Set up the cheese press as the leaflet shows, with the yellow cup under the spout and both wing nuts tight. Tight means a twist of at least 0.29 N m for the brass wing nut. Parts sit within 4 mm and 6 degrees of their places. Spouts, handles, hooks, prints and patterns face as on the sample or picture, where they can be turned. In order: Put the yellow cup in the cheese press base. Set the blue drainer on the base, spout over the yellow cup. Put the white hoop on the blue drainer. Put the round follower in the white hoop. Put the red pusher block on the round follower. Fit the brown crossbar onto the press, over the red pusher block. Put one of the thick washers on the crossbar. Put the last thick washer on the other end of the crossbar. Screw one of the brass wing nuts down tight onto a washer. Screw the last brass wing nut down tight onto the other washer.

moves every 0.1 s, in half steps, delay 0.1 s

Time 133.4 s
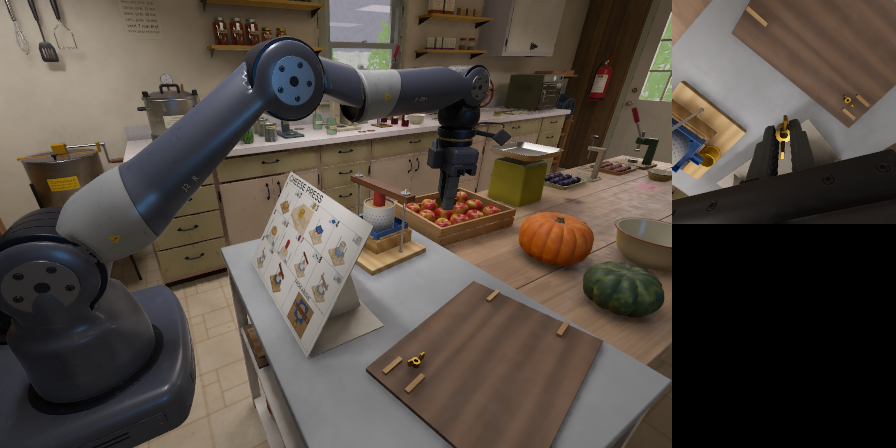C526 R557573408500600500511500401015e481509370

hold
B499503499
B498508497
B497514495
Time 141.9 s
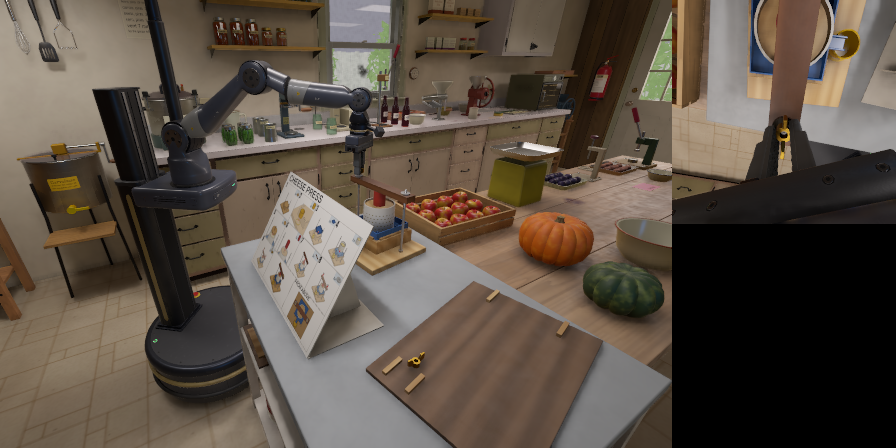C526 R519587515500600499447499415015e438511532

hold
hold
R497502499500528500500
R497502499500558500500
R498502501500584500500
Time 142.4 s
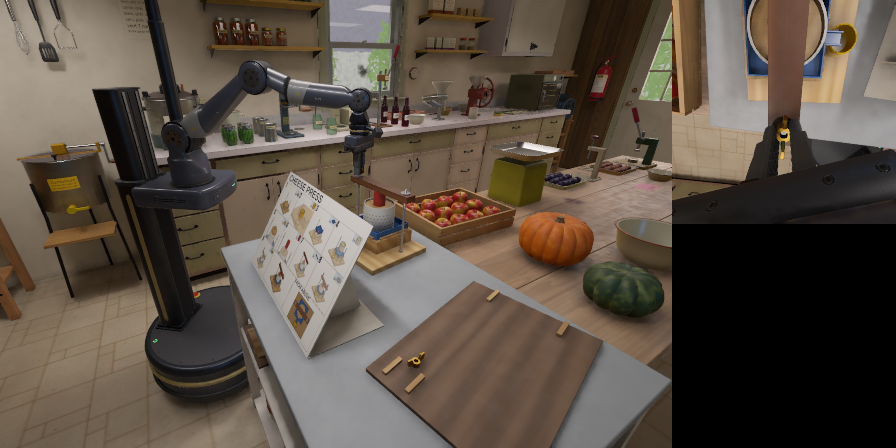C526 R520587515500600499436499423015e438511532

R500502500500602500500
R500500500500610500500
R500500500499612498500
R500500500499612498500
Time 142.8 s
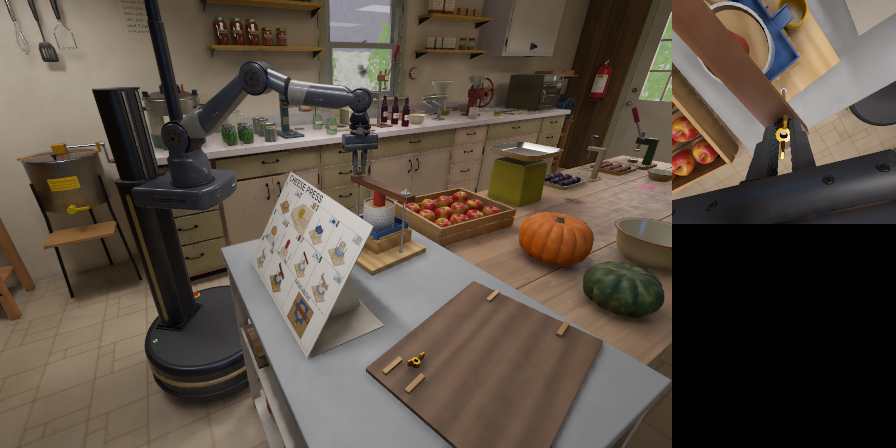C526 R520587515500600499401500488015e438511532

R499500498499612498500
R499500498501610497500
R499500498501610497500
R499500498500610500500
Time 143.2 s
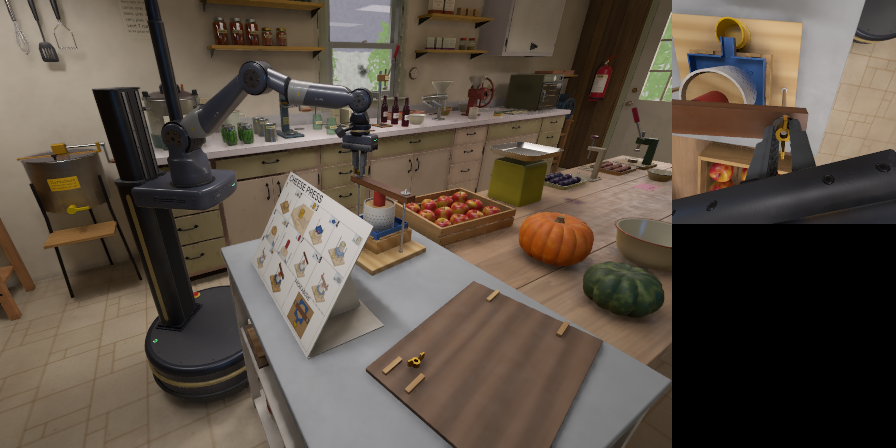C526 R520587515500600499425501566015e438511532

R499500498500610500500
R499500498499610498500
R499500498499610498500
R499500498499610498500
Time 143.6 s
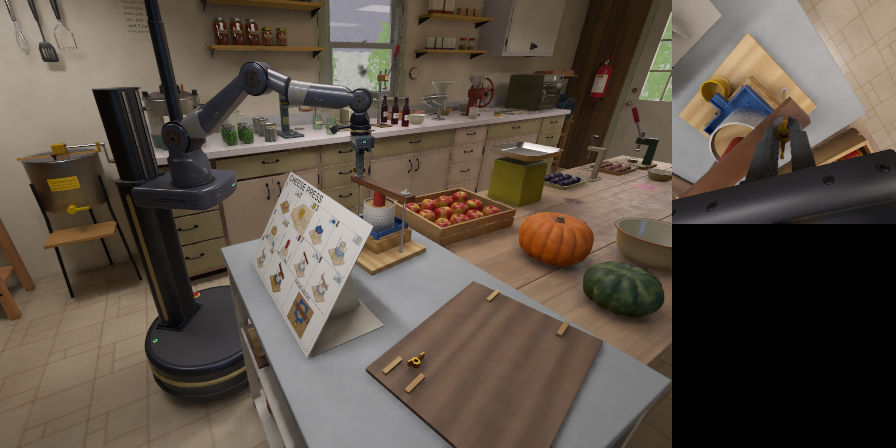C526 R520587515500600499497501600015e438512532

R499500498501610497500
R499500498501610497500
R499500498499610498500
R499500498500612500500
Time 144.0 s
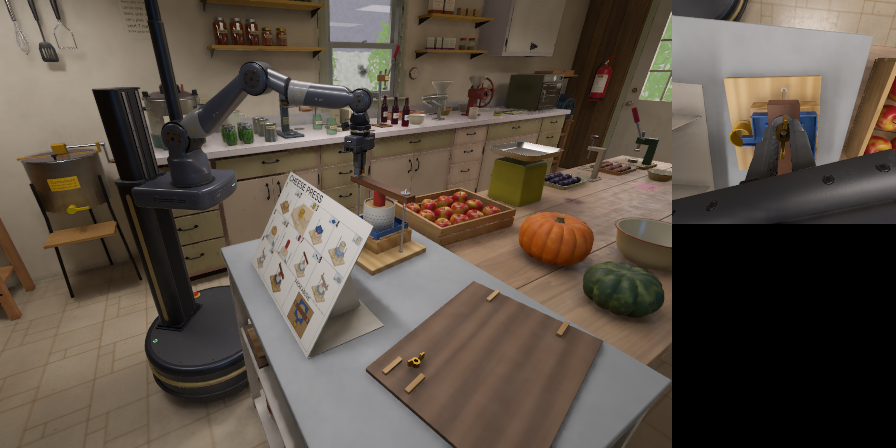C526 R520587514500600499572501570015e438512532

R497500499499610498500
R497500499499610498500
R497500499501610497500
R497500499501610497500
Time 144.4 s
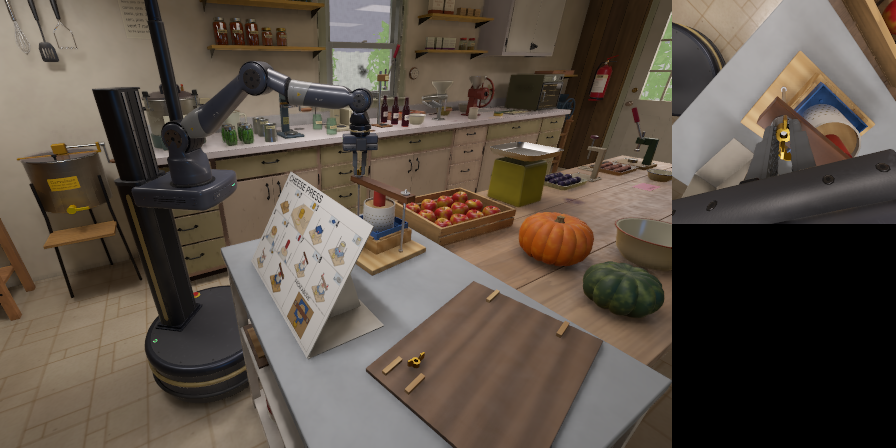C526 R520587514500600499600500494015e438511532

R497500499500610500500
R497500499500610500500
R497500499499612498500
R497498499499610498500
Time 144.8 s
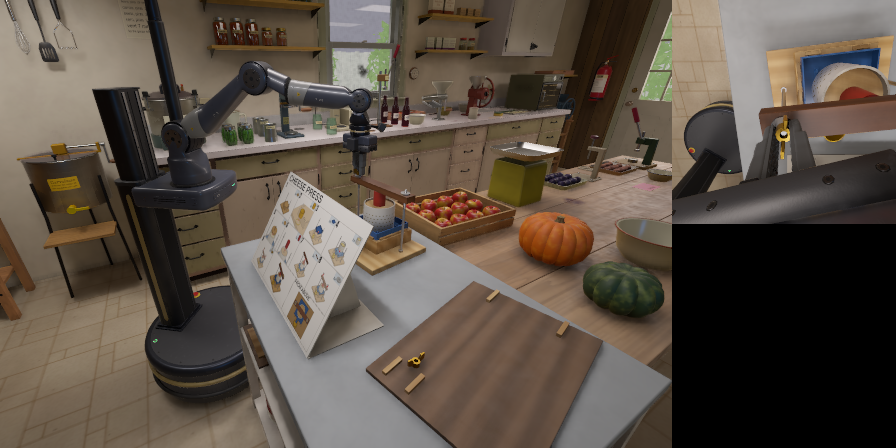C526 R519587514500600499563499423015e438511532

R497498499499606498500
R497498499499580498500
R497498499500544500536
R500498500500508500500
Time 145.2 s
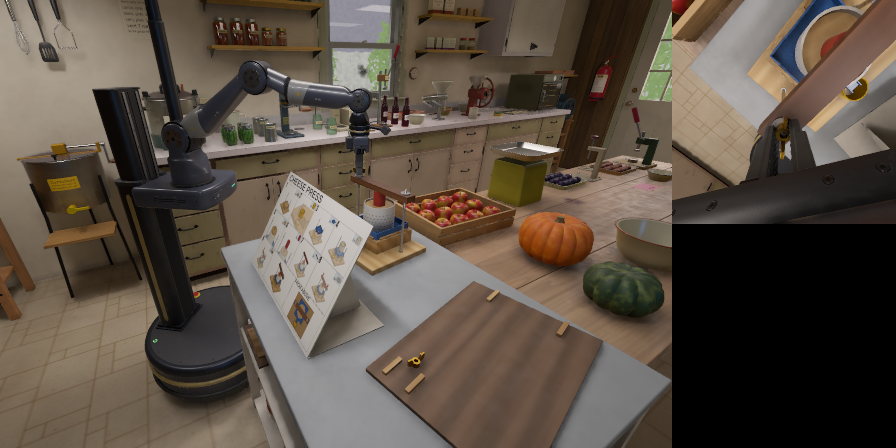C526 R519587515500600499502499400015e438511532

R500496500502474499500
R500496500502434499500
R497496499500402500500
R497498499500388500500
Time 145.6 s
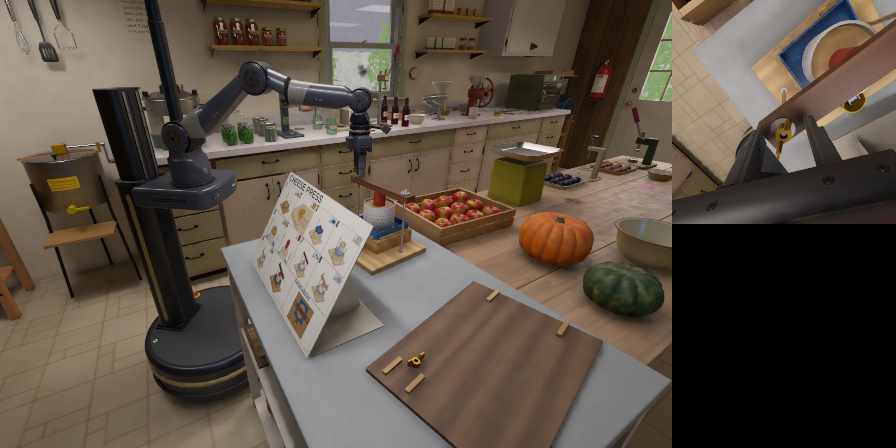C526 R520587514500600500532500405050e438511531

R498498501500386500500
R498500501500386500500
R498498501500384500500
R497498499500386500500
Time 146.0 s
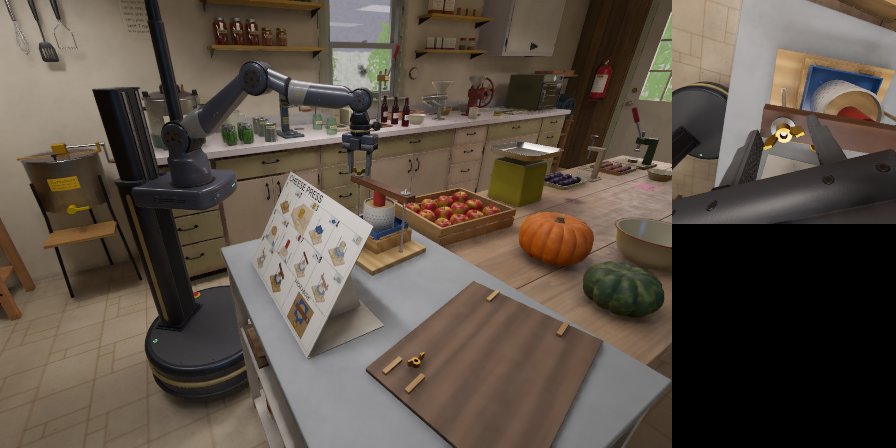C526 R520587515500600499593500462051e438511532

R497498499500386500500
R497498499500386500500
R497498499502386499500
R497498499502384499500
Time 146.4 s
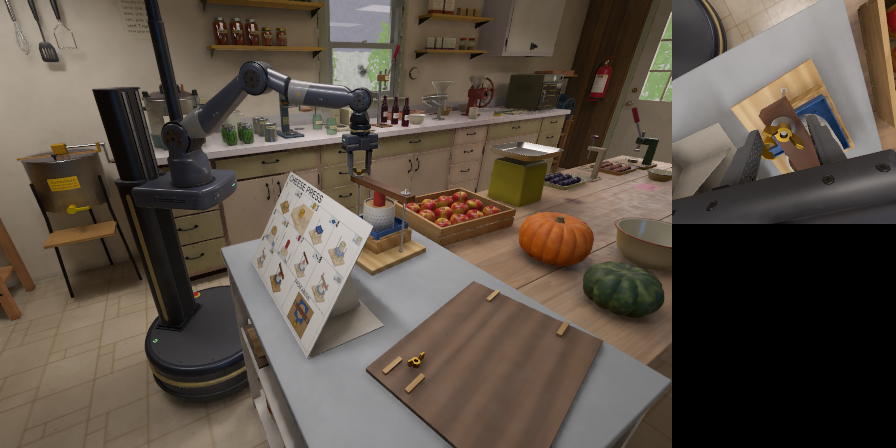C526 R520587515500600499589501545051e438511532

R497498499500386500500
R498498501500388500500
R498500501500388500500
R497500499500386500500
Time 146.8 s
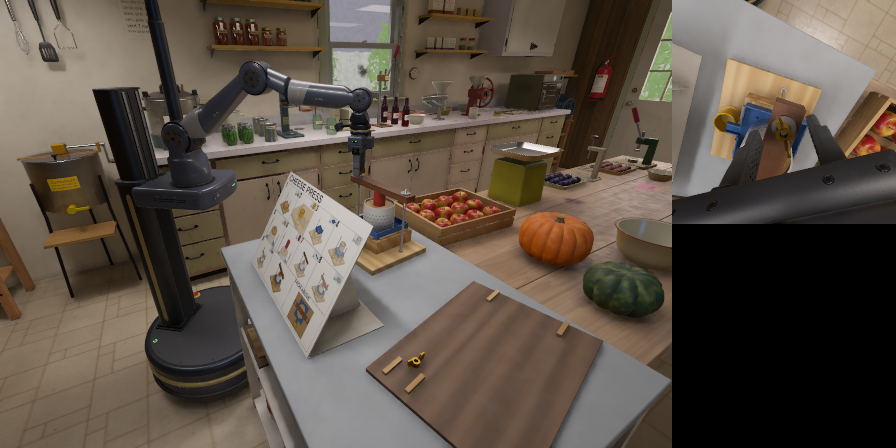C526 R520587515500600500524500597051e438511532

R497498499500386500500
R499498498500384500500
R499498498500384500500
R497500499500386500500
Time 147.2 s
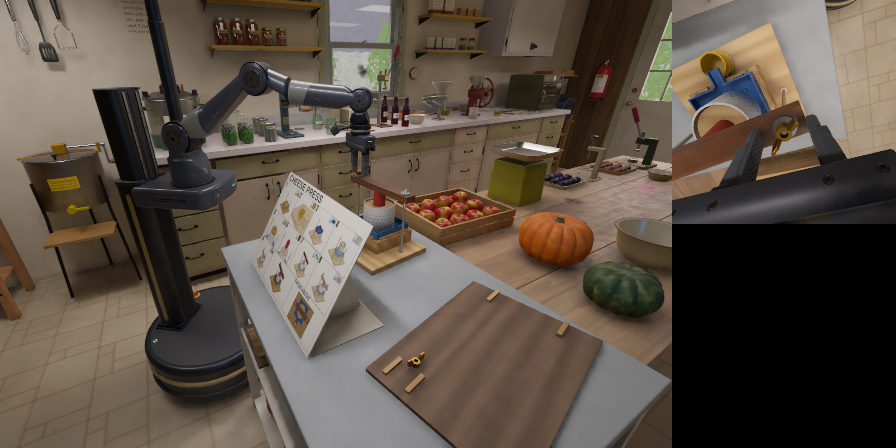C526 R520587515499600500443500582051e438512532

R497498499499386498500
R498498501499386498500
R498498501500386500500
R497498499500386500500
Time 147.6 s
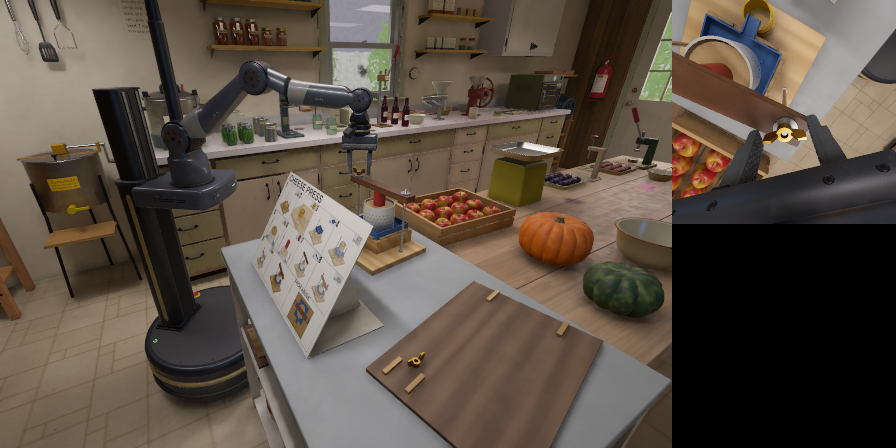C526 R520587515500600499401500510051e438511532

R497498499500384500500
R497498499500386500500
R498498501500388500460
R498498501500404500460
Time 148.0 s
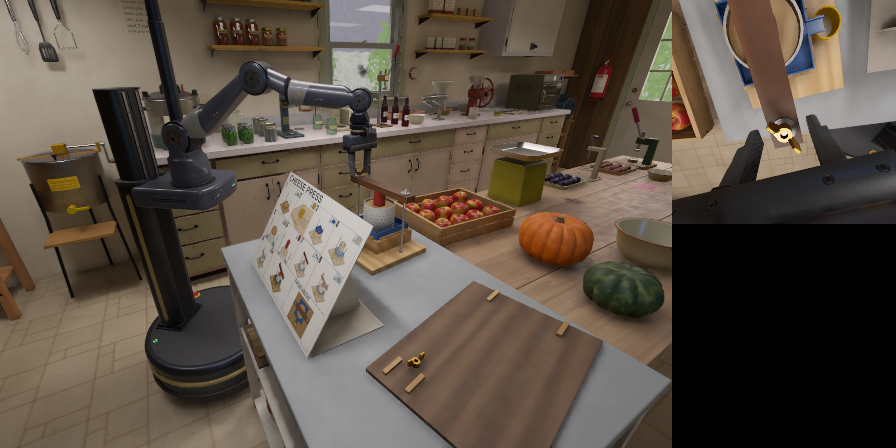C526 R520587515500600499427499431051e438511532

R497498499500426500460
R497500499500458500500
hold
hold
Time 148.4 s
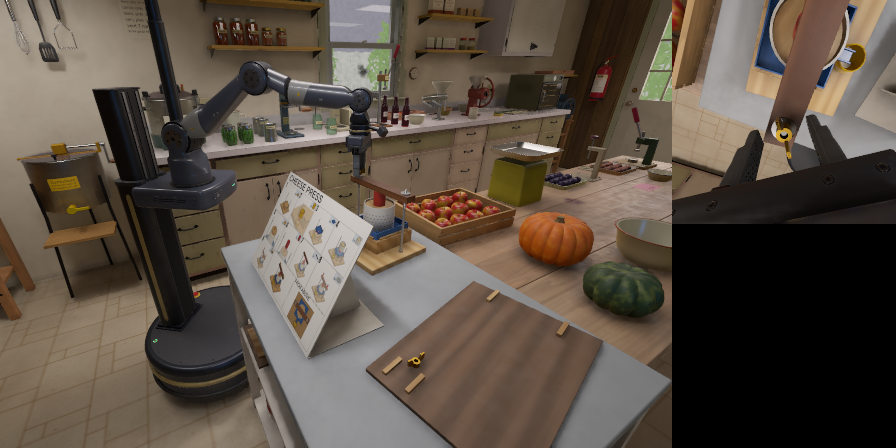C526 R520587515500600499464499407050e438511532

R497498499500500500465
hold
hold
hold
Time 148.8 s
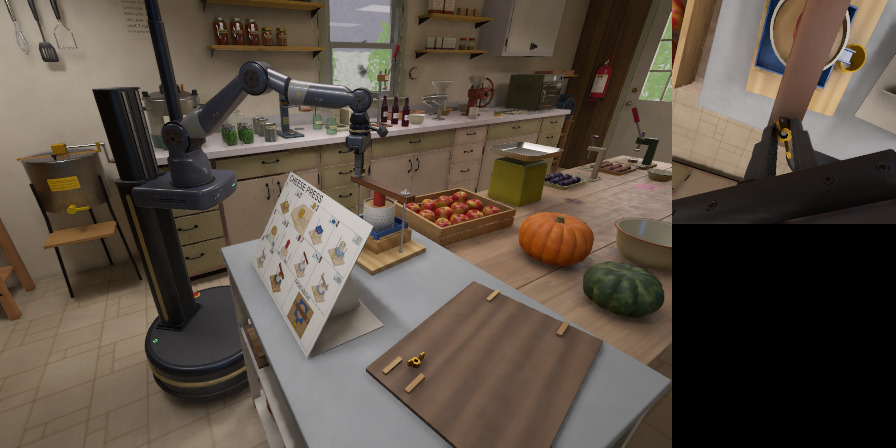C526 R520587515500600499465499406017e438511532

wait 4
R496498497
hold
hold
R496498497500530500500
R496498497500560500500
R496498497500586500500
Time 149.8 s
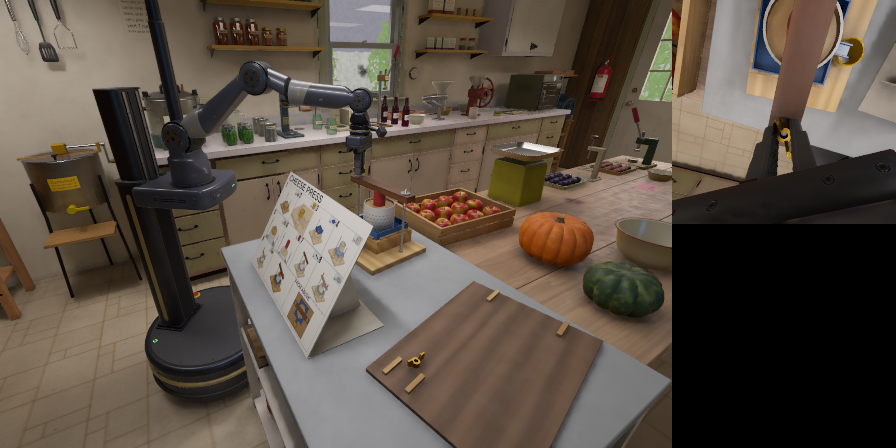C526 R520587515500600499451499413016e438511532

R496498497500606500500
R496498497500614500500
R496498497500616500500
R496498497500616500500
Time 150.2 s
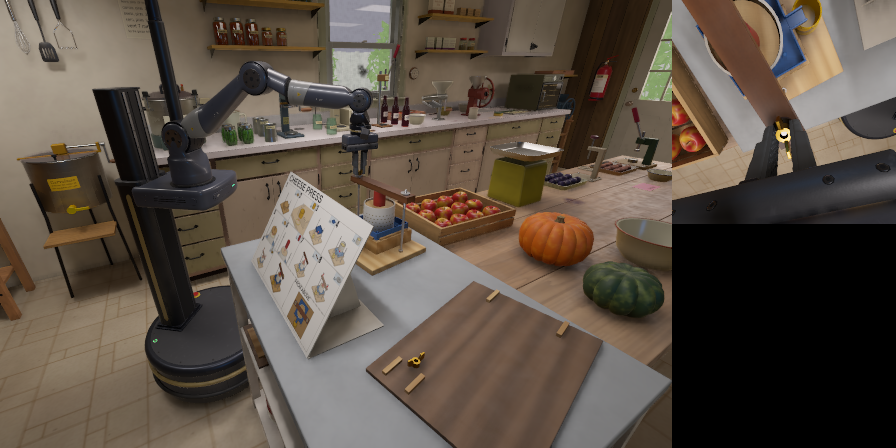C526 R520587515500600500404500471016e438511532

R496498497500618500500
R498498496500616500500
R498498496500614500500
R498498496500616500500
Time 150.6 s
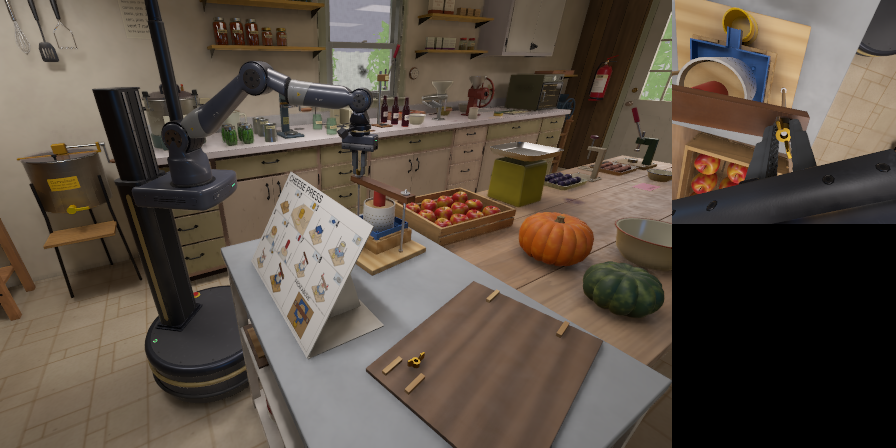C526 R520587515500600500416500554016e438511531

R498498496500616500500
R498498496500616500500
R498498496500618500500
R498498496500616500500
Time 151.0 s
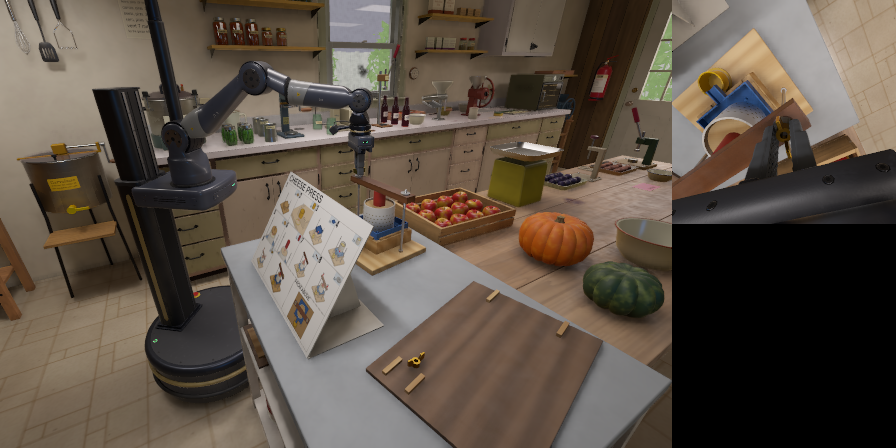C526 R520587515500600500486500599016e438511531

R498498496500614500500
R498498496500616500500
R498498496500618500500
R498498496500614500500
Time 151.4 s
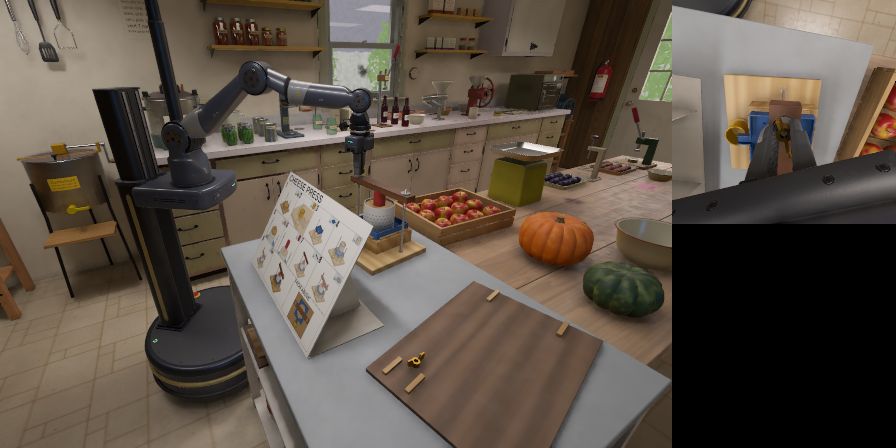C526 R520587515500600500565500576016e438511531

R498498496500616500500
R498498496500616500500
R498498496498616501500
R498498496498614501500
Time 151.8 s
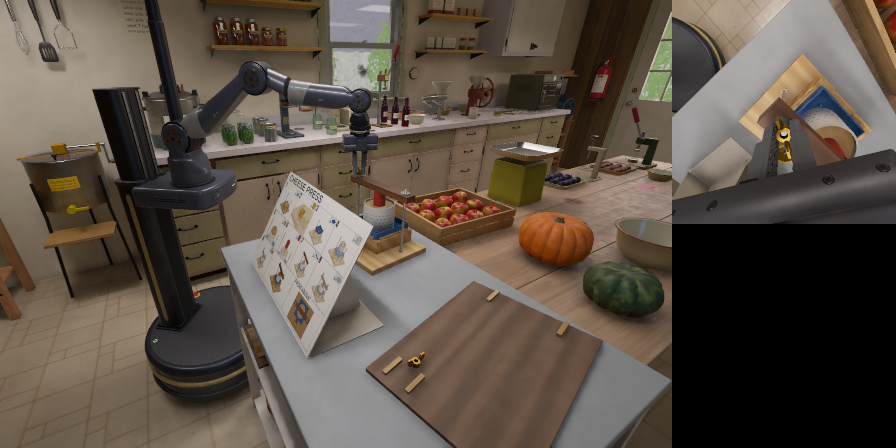C526 R520587515500600500600500499016e438511531

R498498496500614500500
R498498496500616500500
R498498496500616500500
R498498496500614500500
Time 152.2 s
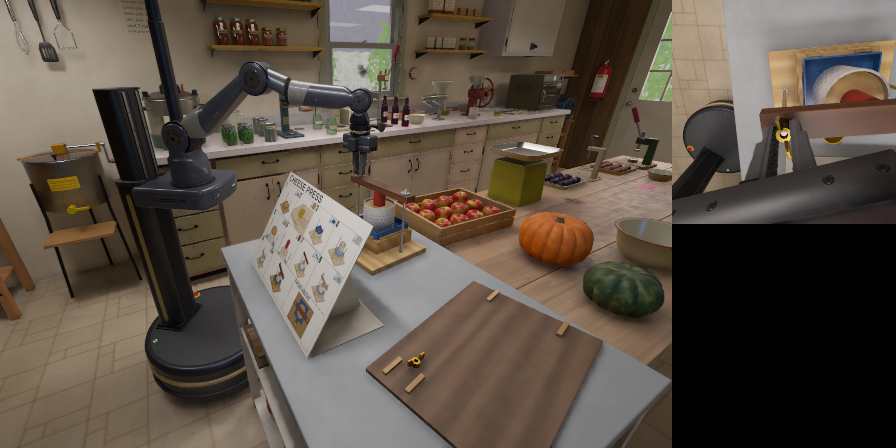C526 R520587515500600500565500424016e438512531

R498498496498612501500
R498498496498584501500
R498498496500548500535
R498498496499510498500
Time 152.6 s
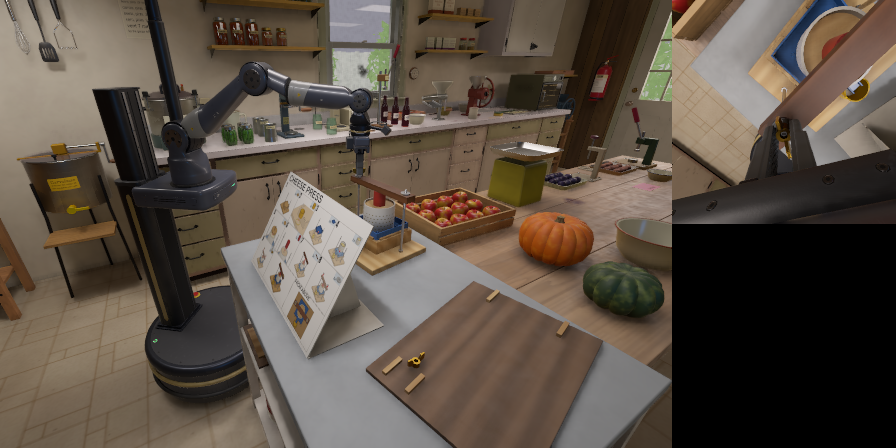C526 R520587515499600500503500400017e438512531

R497498499499476498500
R496498502500436500500
R497498499500404500500
R497500499500388500500
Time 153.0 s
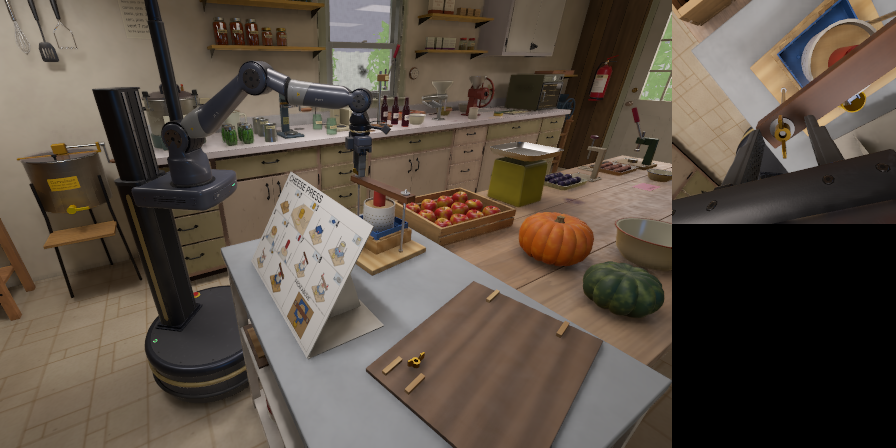C526 R520587514500600500532500405051e438511531

R497498499500386500500
R498498501500384500500
R498498501500384500500
R497498499500386500500
